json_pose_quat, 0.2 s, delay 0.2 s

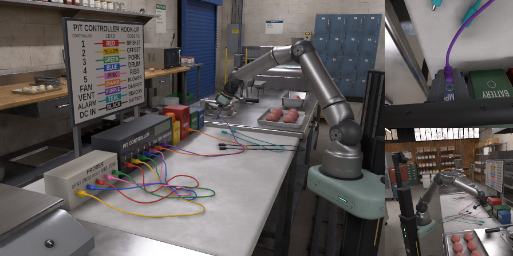R 284 -611 75, 30 -31 -90, 72 70 0, 12. Camera 1083 930 478, -38 -89 -26, -92 39 1
{"arm": {"position": [0.284, -0.611, 0.075], "rotation": [0.204, 0.380, 0.898, -0.086], "gripper": 0.012}}

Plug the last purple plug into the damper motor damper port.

{"arm": {"position": [0.316, -0.648, 0.055], "rotation": [0.206, 0.381, 0.897, -0.089], "gripper": 0.000}}
